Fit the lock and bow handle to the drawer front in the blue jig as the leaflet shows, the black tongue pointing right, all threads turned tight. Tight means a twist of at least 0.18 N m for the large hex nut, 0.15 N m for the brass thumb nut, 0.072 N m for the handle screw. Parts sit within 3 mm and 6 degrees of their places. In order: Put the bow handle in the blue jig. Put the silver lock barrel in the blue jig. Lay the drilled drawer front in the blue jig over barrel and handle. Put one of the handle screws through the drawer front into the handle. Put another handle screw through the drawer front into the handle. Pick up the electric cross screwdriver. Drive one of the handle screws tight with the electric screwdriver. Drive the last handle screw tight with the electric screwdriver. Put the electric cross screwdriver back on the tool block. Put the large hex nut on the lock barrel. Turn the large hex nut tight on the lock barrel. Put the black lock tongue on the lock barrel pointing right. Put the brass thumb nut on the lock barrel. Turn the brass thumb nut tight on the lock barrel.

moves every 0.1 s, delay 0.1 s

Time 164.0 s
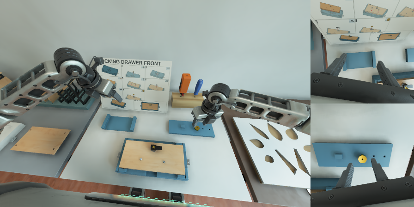C549 R557619315500600500599500515046e612552271 L451586332513594532593500463079e388557275

hold
R500506500500500500487
R500516501
R500521501
R500518501
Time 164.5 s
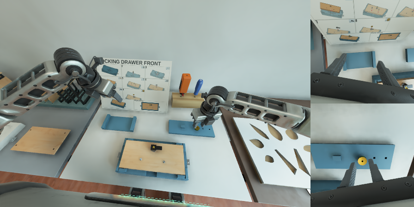C549 R557623316500600500599500515033e612554271 L451586332513594532593500463079e388557275

R500512500
R500508500
hold
R500502500
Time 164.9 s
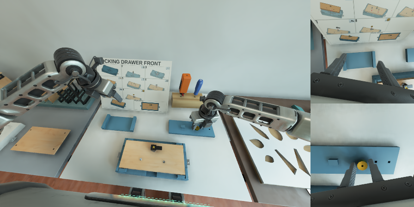C549 R557628316500600500599500515033e611556271 L451586332513594532593500463079e388557275

hold
R500500500500500501467
hold
hold
hold
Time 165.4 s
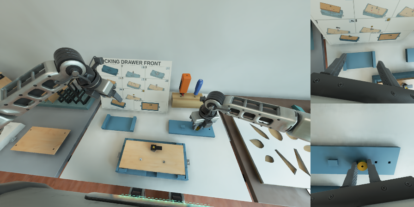C549 R557628316499600500599501515025e611556271 L451586332513594532593500463079e388557275

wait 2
R500484499
R497469497500498499500
R489470489500490499500
R479480479499481500500e499491506
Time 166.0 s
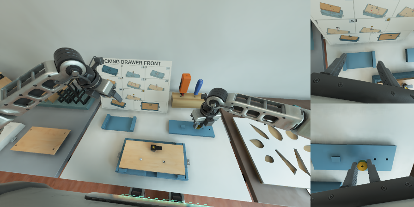C549 R556622315500600501599500516025e612554271 L451586332513594532593500463079e388557275

R470489470499472500500
R464494464500467500500
R462497461500465500500
R462498461500465500500
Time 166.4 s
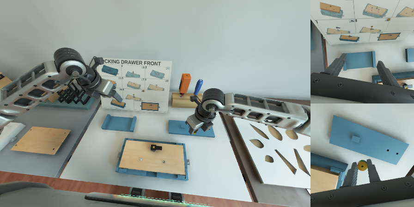C549 R545616304500600500586500551025e610552274 L451586332513594532593500463079e388557275

R462498461500465500500
R462497461500465500500
R463497463500465500500
R464497467500465500500
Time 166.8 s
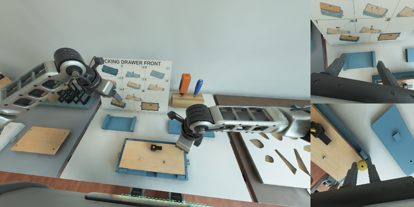C549 R528615287500600501549499587025e600556282 L451586332513594532593500463079e388557275

R469496473500462500500
R474496479500458500500
R479496485500453500500e472488518
R482496489499449500500
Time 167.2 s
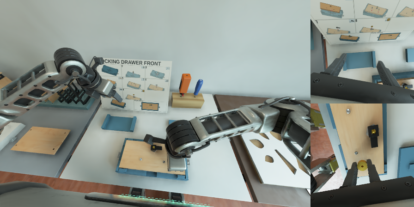C549 R515613275500600501493499600025e585557290 L451586332513594532593500463079e388557275

R485496494499447500500
R487496497500446500500
R488496500500446500500
R488496503500446500500
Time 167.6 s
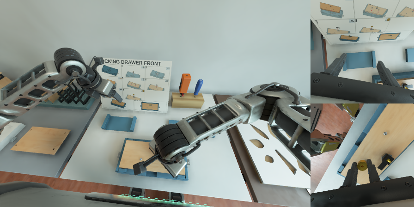C549 R508611271499600501419499559025e574548297 L451586332513594532593500463079e388557275

R488496506500446500500
R488496509500446500500
R488496512500446500500
R488496515500446500500
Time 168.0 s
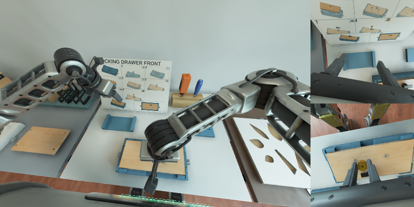C549 R503610274499600500400499493025e570542300 L451586332513594532593500463079e388557275

R489497519500446500500
R489497521500446500500
R488497522500446500500
R489497521501449500500
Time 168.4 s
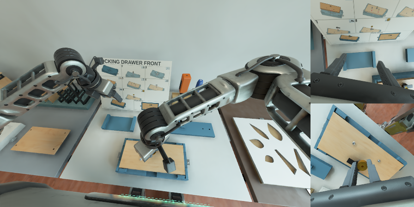C549 R498609281499600499434499424025e565535301 L451586332513594532593500463079e388557275

R493498513501467500500
hold
R500500500500498500500
hold
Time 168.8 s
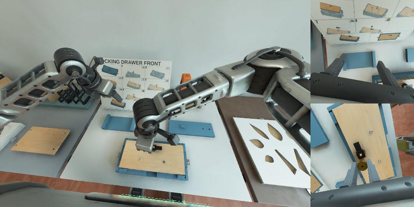C549 R495608287500600500478500403025e563532302 L451586332513594532593500463079e388557275

hold
R504501499
R508502498
R510503498
R509504498
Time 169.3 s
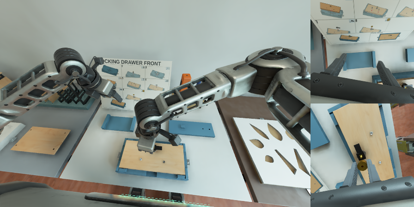C549 R497608287500600500478500403025e564532302 L451586332513594532593500463079e388557275

R506504499
R502503500
R500503500
R500503500
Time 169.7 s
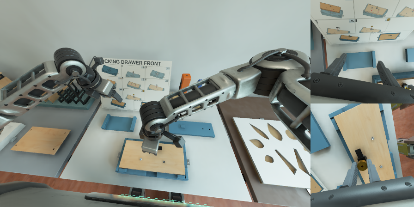C549 R499610286500600500478500403025e567533301 L451586332513594532593500463079e388557275

R500504500
R500504500
R500505500
R500504500
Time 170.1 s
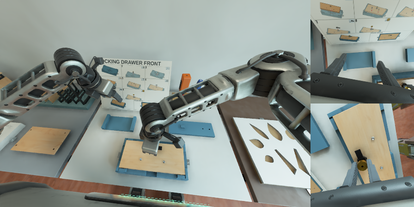C549 R499611286500600500478500403025e566534301 L451586332513594532593500463079e388557275

R500503500
hold
hold
R499502500500522500500
R499502500500545500500
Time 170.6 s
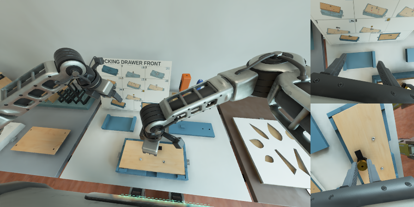C549 R499612286500600500478500403025e566534301 L451586332513594532593500463079e388558275

R500502500500556501500
R500502501500557501500
R500502501500557500500
R500502501500557500500
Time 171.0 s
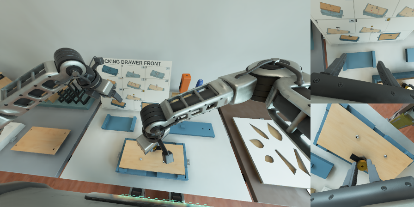C549 R499612286499600500419500442025e568539301 L451586332513594532593500463079e388558275

R500502501500557500500
R501502502500557500500
R501502502500557500500
R501502502500557500500
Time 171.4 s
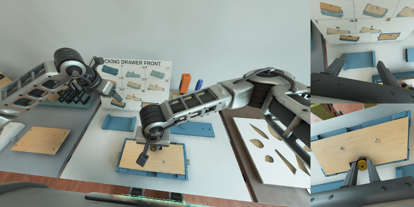C549 R499612286500600500402500520025e569544300 L451586332513594532593500463079e388557275

R502502502500557500500
R502502501500557500500
R502502501500557500500
R502502501500557500500
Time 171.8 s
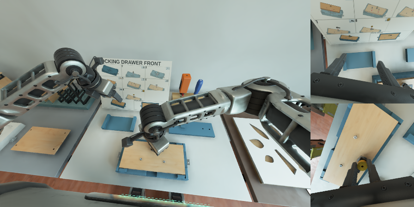C549 R499612286500600500448500585025e570550298 L451586332513594532593500463079e389557275

R502502501500557499500
R502502500500558499500
R502502500500557499500
R502502500499557500500
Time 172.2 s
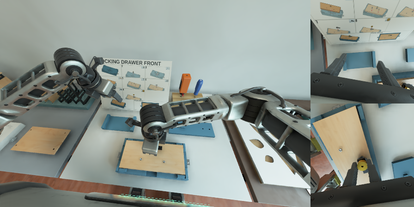C549 R499612286500600501528500596025e570556296 L451586332513594532593500463079e388557275

R502502499499557500500
R502502499499557499500
R502502499499557499500
R501502498499557500500e500515491
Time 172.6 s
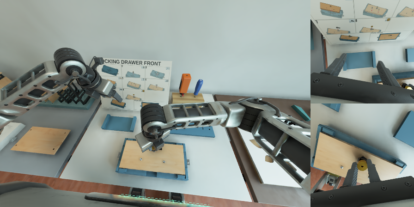C549 R499612287500600500589500545025e571563292 L451586332513594532593500463079e388557275

R501502498500557500500e500510494
R501503498499557500500e501502499
R500503498499557500500
R500503499499553500500
